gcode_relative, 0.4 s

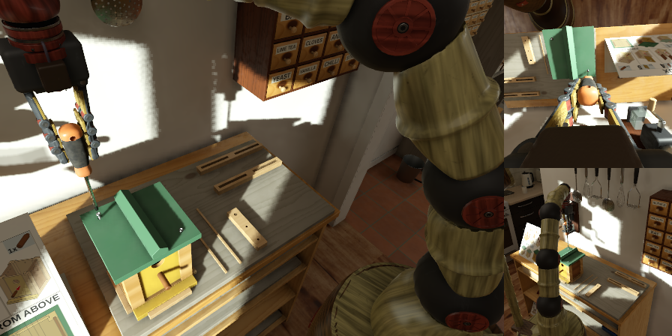R 635 267 373, 0 0 -100, 24 97 0, 30. Base. Camera 169 435 739, 41 -62 -67, -78 -62 10

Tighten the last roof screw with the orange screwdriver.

G91 G1 X-1.1 Y1.7 Z-0.9 A-0.4 B-0.2 C0.0 S0.0
